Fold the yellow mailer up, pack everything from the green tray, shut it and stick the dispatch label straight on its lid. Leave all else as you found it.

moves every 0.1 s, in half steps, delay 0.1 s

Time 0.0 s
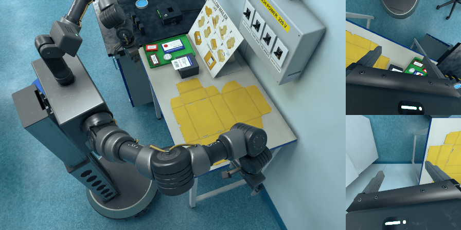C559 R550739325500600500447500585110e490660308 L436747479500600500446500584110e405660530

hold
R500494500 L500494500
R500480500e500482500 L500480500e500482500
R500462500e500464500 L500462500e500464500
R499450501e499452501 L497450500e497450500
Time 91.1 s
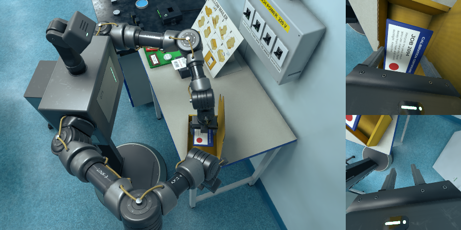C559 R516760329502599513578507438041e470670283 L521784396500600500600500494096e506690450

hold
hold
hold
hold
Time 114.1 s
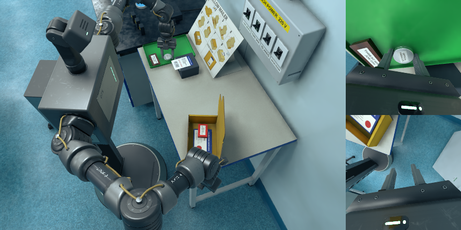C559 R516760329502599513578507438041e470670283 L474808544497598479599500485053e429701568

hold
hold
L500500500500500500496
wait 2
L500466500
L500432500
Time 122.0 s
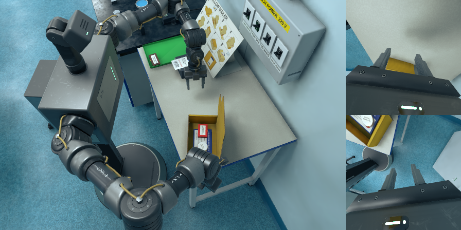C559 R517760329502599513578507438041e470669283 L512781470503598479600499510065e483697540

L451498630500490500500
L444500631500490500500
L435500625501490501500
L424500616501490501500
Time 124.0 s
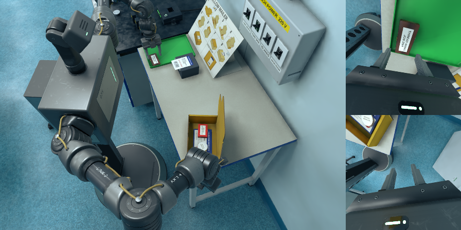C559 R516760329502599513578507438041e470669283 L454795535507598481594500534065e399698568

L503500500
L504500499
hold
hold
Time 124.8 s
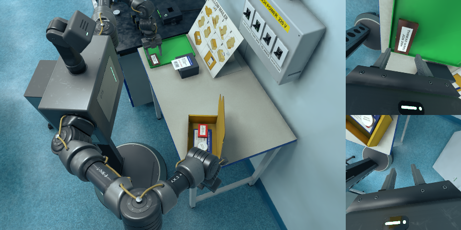C559 R516760329502599513578507438041e470669283 L455797536507598481594500534065e400698568

L497538508e517510501
L500532503500500500500e520510501
L500528500e518504502
L500516500e511504500
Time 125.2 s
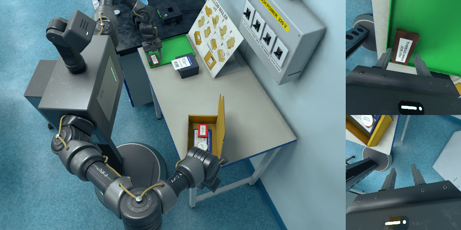C559 R516760329502599513578507438041e470669283 L454807538507598481594500534060e405700568

hold
hold
hold
hold
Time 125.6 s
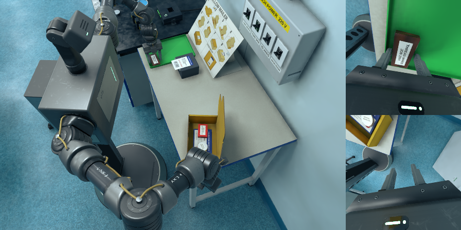C559 R516760329502599513578507438041e470669283 L454808538507598481594500534060e405700568

hold
L499500499
hold
L497500500
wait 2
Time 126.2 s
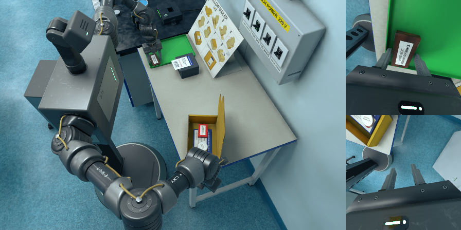C559 R516760329502599513578507438041e470669283 L454808538507598481594500534060e405700568

hold
L500500500500500500496
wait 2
L500498500500500500496
hold
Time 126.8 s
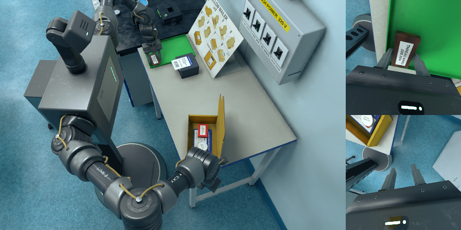C559 R516760329502599513578507438041e470669283 L454808538507598481594500534052e405700568

L500500500500500500496
hold
L499500499500500500496
hold
hold
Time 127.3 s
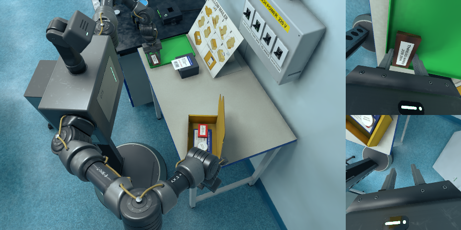C559 R516760329502599513578507438041e470669283 L454808538507598481594500534050e405700568

hold
hold
L501468499
L503434497
L503404497
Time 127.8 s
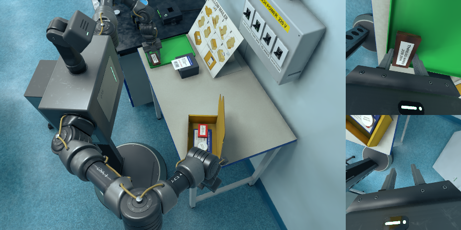C559 R517760329502599513578507438041e470669283 L454804538507598481594500534050e403700568

L507396496500502500500e466494496
L526408487499504501500
L552432474499506501500
L584464455500508503500
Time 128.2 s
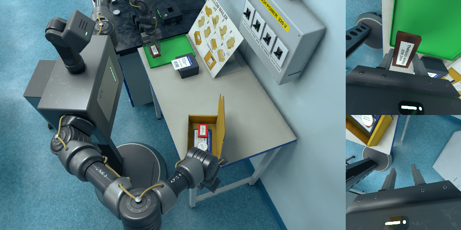C559 R516760329502599513578507438041e470669283 L457785536507598480594500533050e397698567

L609488441501510501500
L620500430500512500500
L619502420499512499500
L610500410499512499500
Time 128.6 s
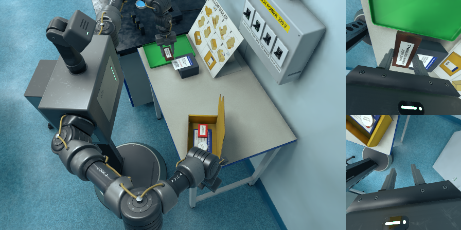C559 R517760329502599513578507438041e470669283 L482782521504598479597501525050e431698568

L602500401501512499500
L591500392501512499500e645498448
L581500385500512500500
L575498377499512499500
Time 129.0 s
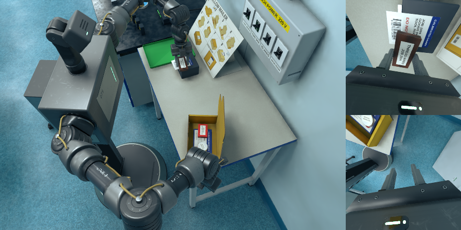C559 R516760329502599513578507438041e470670283 L502783500503598480599501516050e461698557

L565500373500510500500
L557500366499510499500
L550498365499510499500
L539500369500510500500
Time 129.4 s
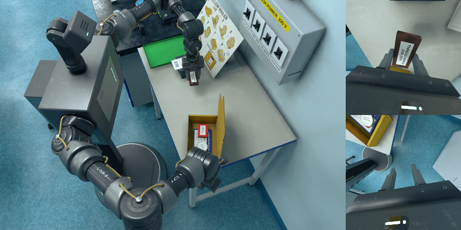C559 R517760329502599513578507438041e470669283 L514783473501598479600501509050e484700538

L532500370500510500500e587500390
L523502368499510499500e574500388
L516500366500508497500e564504384
L511500367499508499500e554504385
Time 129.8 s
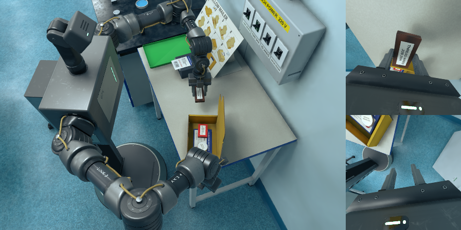C559 R517760329502599513578507438041e470669283 L519783445500598479600500502050e500700515

L508502367500508500500
L508500367500508500500
L508498367500508500500
L506502386499508499500
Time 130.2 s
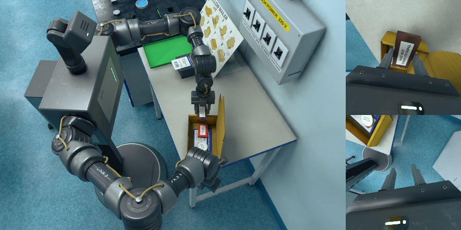C559 R517760329502599513578507438041e470670283 L521783421499598480600501497050e507701496

L504500410499506499500
L502498449
hold
hold
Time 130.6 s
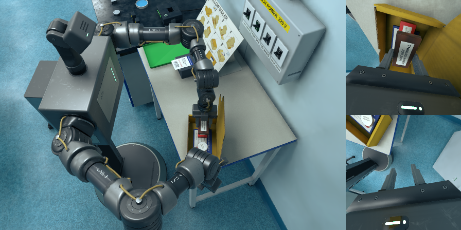C559 R516760329502599513578507438041e470670283 L521784405498598480600500494050e509702477

hold
hold
hold
L500532500
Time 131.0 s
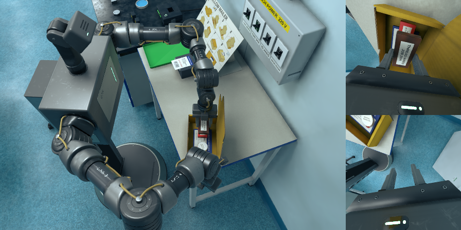C559 R517760329502599513578507438041e470670283 L521784406498598479600500494050e509702478

L500562500e498534491
L499578501
L500568500
L499554501
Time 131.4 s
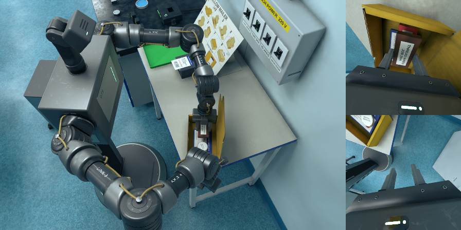C559 R517760329502599513578507438041e470669283 L521795406498598479600501494050e508707476

L500534500
L500516500
hold
hold
